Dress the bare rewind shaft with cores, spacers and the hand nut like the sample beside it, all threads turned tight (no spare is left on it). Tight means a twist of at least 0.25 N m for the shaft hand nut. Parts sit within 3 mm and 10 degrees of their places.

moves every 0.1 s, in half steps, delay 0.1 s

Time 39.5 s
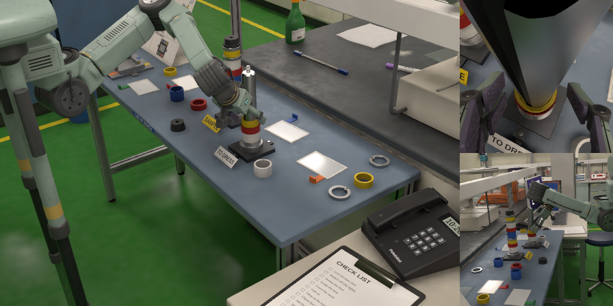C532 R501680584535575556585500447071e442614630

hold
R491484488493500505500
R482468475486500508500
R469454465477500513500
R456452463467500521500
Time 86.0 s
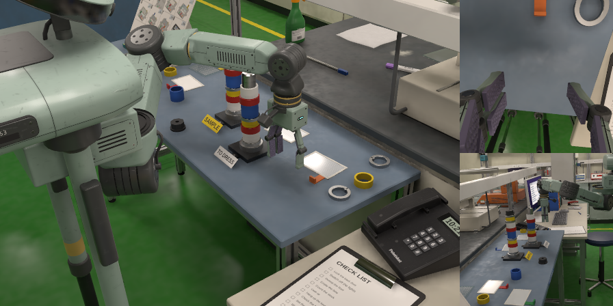C532 R526680529499600500564500423072e444620567

R611548499
R603544501501502497500
R580534502
R555522503
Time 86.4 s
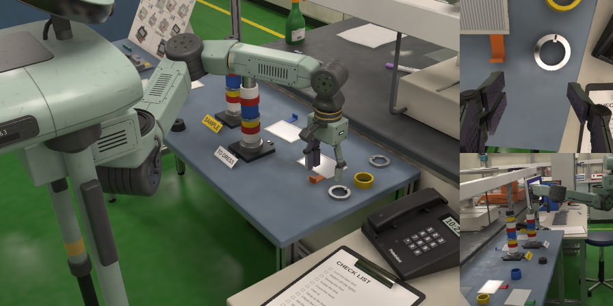C532 R549690528499600500563500422072e466626564

R529510502
hold
hold
hold
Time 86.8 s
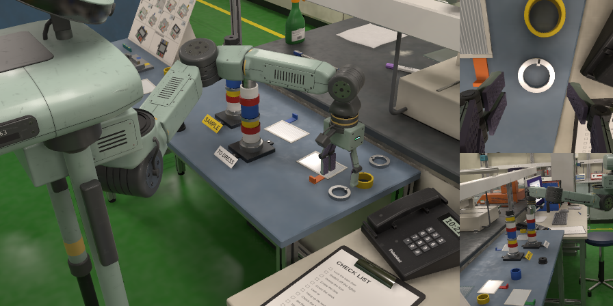C532 R556693528500600500562500422072e472628563

R500516500
R502534499
R502544499
R500544500
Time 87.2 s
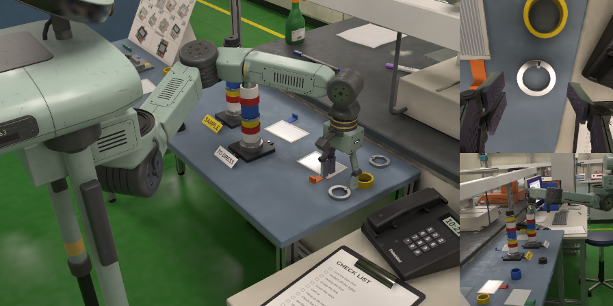C532 R556696528500600500562500422072e473630563

R499536498
R500526500
R500512500
R500504500
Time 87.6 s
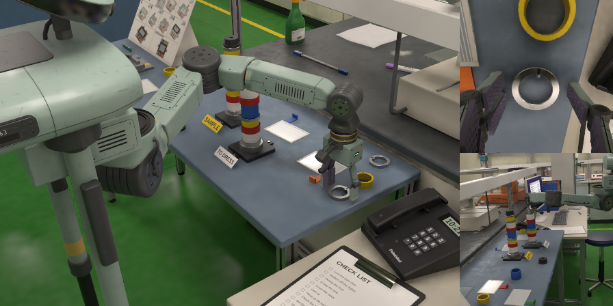C532 R556704528500600500562500422072e473634564

hold
R500500500498500501481
hold
hold
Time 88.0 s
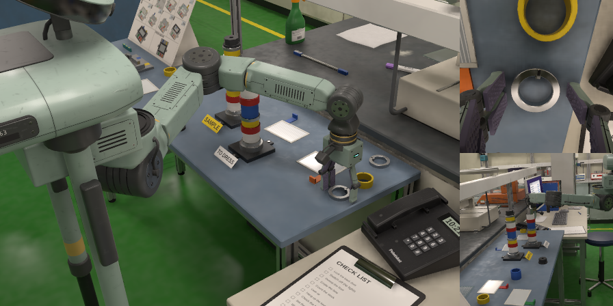C532 R556705528500600500562500422068e473634564

hold
hold
hold
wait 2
R500476500
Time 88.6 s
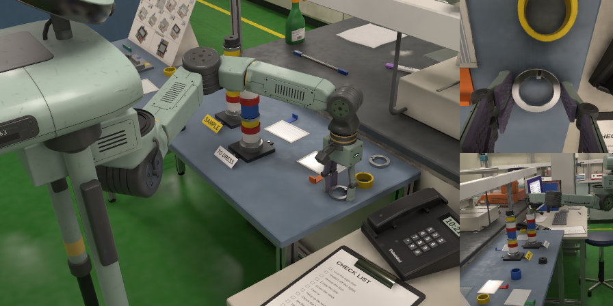C532 R556705528500600500562500422055e473634564

R501450502500496500500
R499424509502478499500
R498406516500458500500
R497392520500442500500
